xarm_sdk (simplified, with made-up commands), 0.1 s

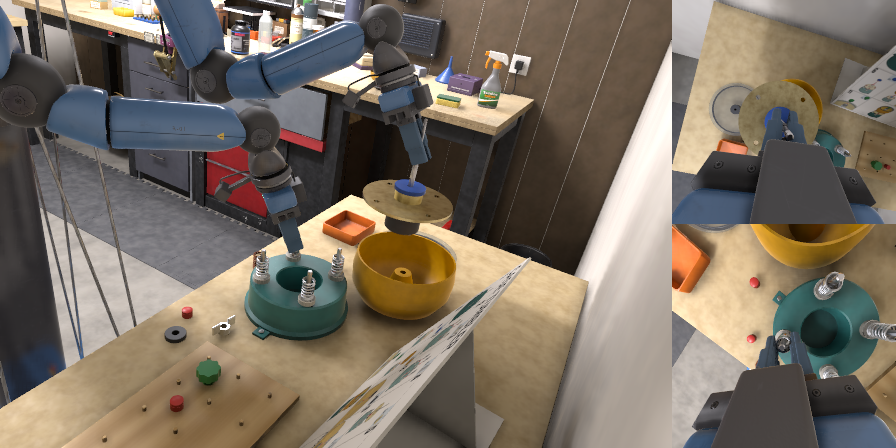R 469 218 100, 23 26 -94, 75 -66 0, 21. L 628 357 278, 49 3 -87, 7 -100 0, 10. Camera 904 -464 572, -40 79 -47, 85 51 12
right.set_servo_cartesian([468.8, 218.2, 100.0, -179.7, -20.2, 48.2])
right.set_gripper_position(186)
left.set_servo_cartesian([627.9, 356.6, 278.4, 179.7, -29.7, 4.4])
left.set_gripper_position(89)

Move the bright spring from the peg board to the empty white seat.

right.set_servo_cartesian([468.3, 219.0, 99.6, -179.8, -20.3, 48.2])
right.set_gripper_position(1)
left.set_servo_cartesian([626.5, 356.0, 282.0, 179.7, -29.8, 4.4])
left.set_gripper_position(2)
